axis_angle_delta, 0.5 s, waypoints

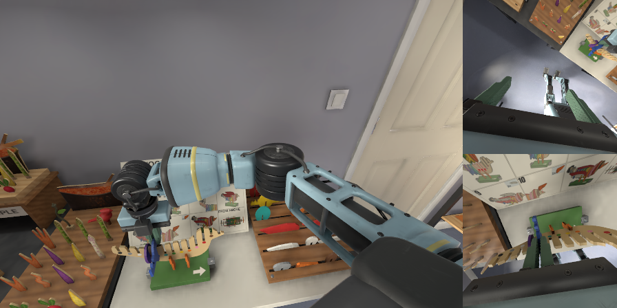R 512 -4 130, 0 0 -100, -33 -94 0, 5. L 344 304 460, 0 0 -100, 0 -100 0, 110. Base. Head -28 32. Camera 143 -43 599, 74 -40 -53, -48 -88 0

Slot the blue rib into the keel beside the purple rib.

right position: 0.0 0.0 -1.7; rotation: 0.20 -0.94 0.27 0.1; gripper: 0.0
left position: 0.0 0.0 0.0
base: 0.0 0.0 0.0
